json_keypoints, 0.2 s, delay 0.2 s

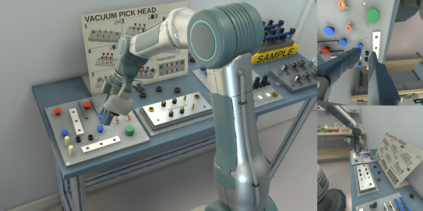R 518 109 78, -4 36 -93, -92 36 18, 25. Camera -151 403 824, 60 -44 -67, -51 -86 11
{"arm": {"points": [522.7, 65.6, 189.5, 538.6, 101.2, 73.9, 497.7, 117.2, 81.8]}}

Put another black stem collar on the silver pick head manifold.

{"arm": {"points": [524.4, 105.8, 164.3, 545.6, 157.4, 55.7, 503.9, 171.3, 63.4]}}
